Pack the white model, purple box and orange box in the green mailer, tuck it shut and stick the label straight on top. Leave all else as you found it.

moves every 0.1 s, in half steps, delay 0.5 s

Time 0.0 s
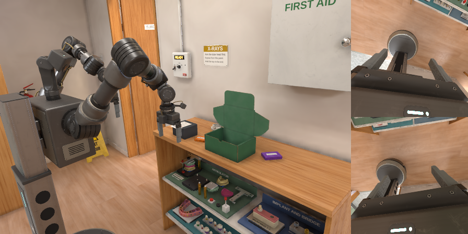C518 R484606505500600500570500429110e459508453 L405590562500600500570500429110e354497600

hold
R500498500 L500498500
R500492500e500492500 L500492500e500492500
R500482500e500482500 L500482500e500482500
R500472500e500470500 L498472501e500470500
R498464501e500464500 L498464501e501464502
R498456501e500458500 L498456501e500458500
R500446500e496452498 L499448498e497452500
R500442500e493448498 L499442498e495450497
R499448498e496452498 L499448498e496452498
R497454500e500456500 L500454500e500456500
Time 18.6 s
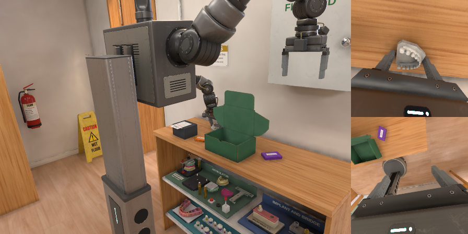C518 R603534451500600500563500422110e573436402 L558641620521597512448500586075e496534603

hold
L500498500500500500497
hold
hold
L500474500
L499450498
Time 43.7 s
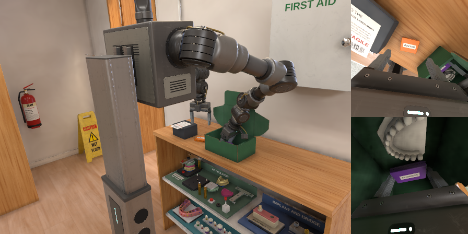C518 R555637542471590532426500433084e596537474 L528616577500600500588500453094e497504609

hold
R500476500e508478501 L500518500
R500452500e516460500 L500540500
R501426502 L500568500
R500418500 L500582503
R500412500 L500582500502500499500
R500414500500500500500 L500570500
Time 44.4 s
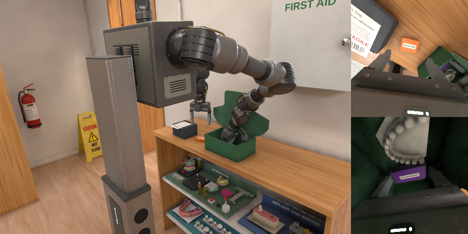C518 R555639543471590532426500433095e595538474 L528616577500600500588500453094e497504609

R499428498 L500548500
R499442498500502500500 L500530500
R499454498 L499518498
R497458497497506500497 L500514500500500500497
R493468485487522498500 L500510500
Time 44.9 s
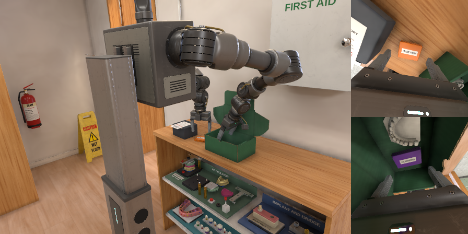C518 R555622543471590533425500433095e600526473 L528632577500600500588500453094e498516606

R487476469476542494500
R482488460469556492497 L499500498500500500497
R479496457467562492500e474478556
R478502456467564492497e473476560 L498500501500500500497
R481502453465564493500
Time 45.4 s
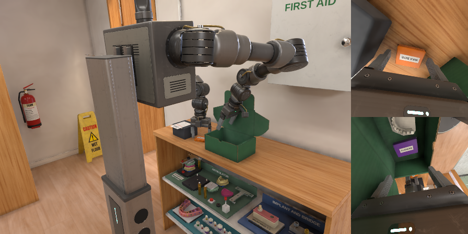C518 R555608542472590533424500435095e602516472 L528640577500600500588500453094e498523605

R483500449465564496497 L500500500500500500497
R487498448466564500500 L500498500
R490498443467564505497 L500498500500500500497
R494496441468564509500
R498494439469564513497 L500500497500500500497
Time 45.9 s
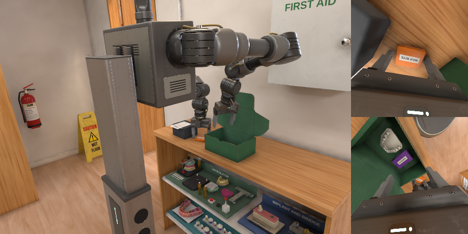C518 R551605533488597519404494474086e599511481 L528640577500600500588500453085e498524604

R500494439470562518500
R505492438473562521497 L502500499500500500497
R510490438474562522500 L500500500
R514490440474564525497 L500500500500500500497
R520488446477562528500e536512401
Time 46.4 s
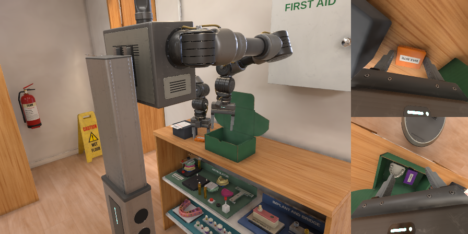C518 R548604520491600496405493530080e595510487 L528640577500600500588500453079e498523605

R529486454481562530497e533512388 L500500500500500500497
R538484462484562530500e526512380
R549484471488564532497e520514382
R560482480491564532500
R572480488496562532497
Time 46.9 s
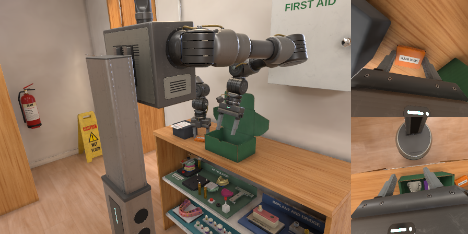C518 R549602505469594484435491576071e603514471 L528640577500600500588500453070e498524604

R582476498499562533500
R595476506503564531497
R604474514506564532500
R612474520509562532497
R617472526512562532500
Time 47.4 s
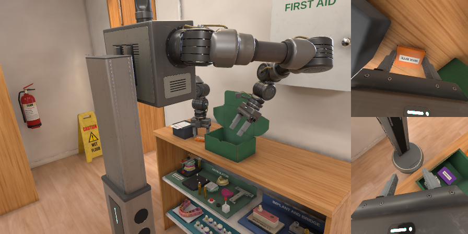C518 R560599497440580498486492599065e609516443 L528640577500600500588500453069e498523604

R618474527513560531497
R617474526512558529500
R596478520510548523497
R571484515507536518500
R536492508503520510497
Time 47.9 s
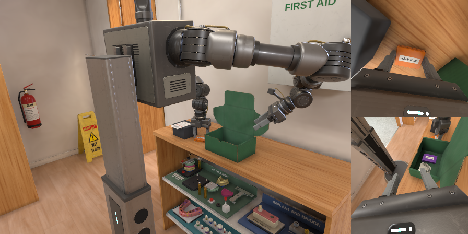C518 R583592498429560536540493591056e608520421 L528640577500600500588500453069e498523604

hold
R500498503500502500497
R498500501
R500500500500500500497
hold
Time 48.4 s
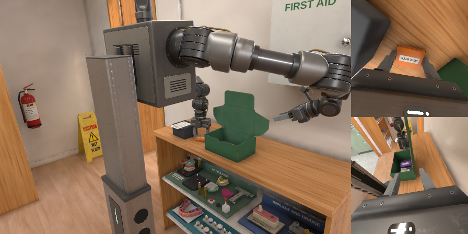C518 R609587503440541569575499566050e605527414 L528640577500600500588500453069e498523604

R498500501500500500497
hold
R498500501500500500497
hold
R499500498500500500497
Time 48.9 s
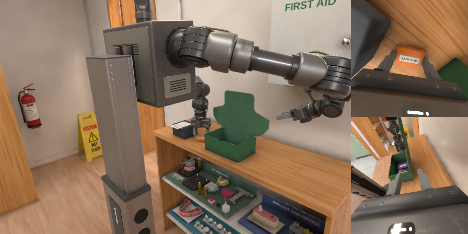C518 R610586504442540571578500563041e604528414 L528640577500600500588500453069e498523604

hold
R500500500500500500497
hold
R500500500500500500497 L499496498
L500476500
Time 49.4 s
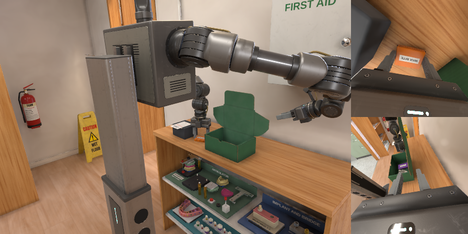C518 R610586504442539571578501563035e604528414 L528640577500600500588500453069e498523604

L500448500
L500416500
L500394497500498500500
L505384488501490502500
L512394471500478500500
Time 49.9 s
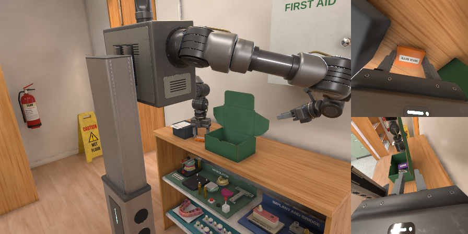C518 R610586504442539571578501563026e604528414 L528640577500600500588500453069e498523604

L522430446500456500500
R500500500 L532468427500440500500e544490459
L545492417500430500500
L552500419500428500500
L557502422500428500500
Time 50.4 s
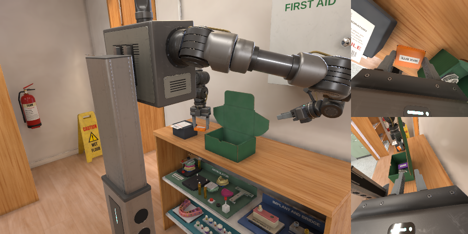C518 R610586504442539571578501563026e604528414 L528620576500600500589500455069e497508608

L560502425500428500500
L563500432499428498500
L566502438499430498500
L557502453500442500500
L544502465500458500500
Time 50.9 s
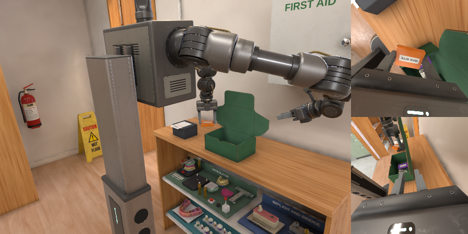C518 R610587504442539571578501563026e604528414 L537611560500600501600500501069e507505599

L524500482500478500500
hold
hold
L497500503500500497500
hold
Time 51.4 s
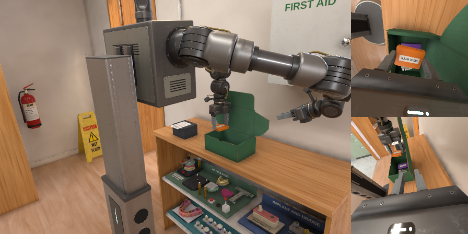C518 R610586504442539571578501563026e604528414 L552611544500600500583500555069e517511583

hold
hold
L500522500
L500550500
L500580500
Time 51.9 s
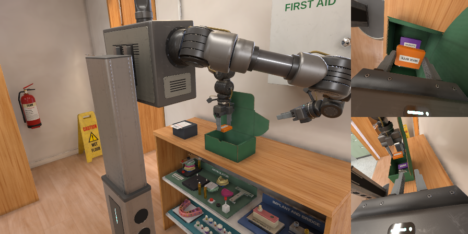C518 R610586504442539571578501563026e604528414 L555612542500600500577500563069e518512580

L500592500
L500582500
L500560500
L500538500
L498528501500500500511
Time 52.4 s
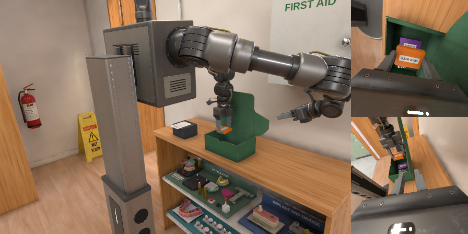C518 R610586504442539571578500563026e604528414 L555616542500600500577499564069e518516579

hold
L500506500
hold
hold
hold
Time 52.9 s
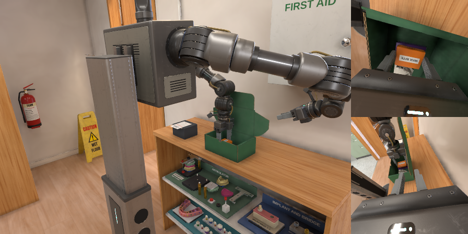C518 R610587504442539571578501563026e604528414 L555633542500600500577500563069e518528575

L498474501
L498448501
L500434500
L500436500
L500438500
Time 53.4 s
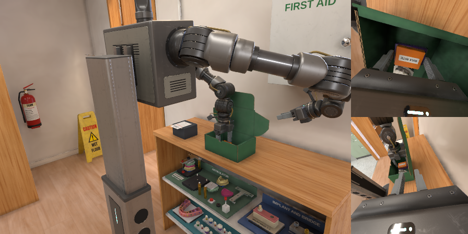C518 R610587504442539571578501563026e604528414 L555635542500600500577500564080e518530574

L494438500501498502500
L465440496502480509500
L432444495505460515500
L404460493507444520500e494474518
L390476492510436523497e499470508
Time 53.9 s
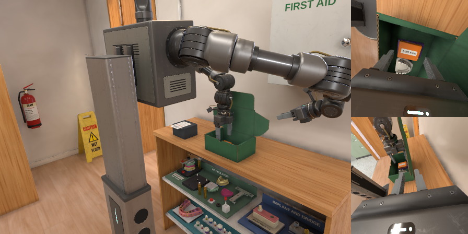C518 R610586504442539571578501563026e604528414 L555623542500600500577499563080e518522578

L384486491509432526500e501468504
L387488491508430528500e495482515
Re502496499 L393490495506428529497e482502531
L402490500504430529500e469522547
L417484505499430530497e459524559
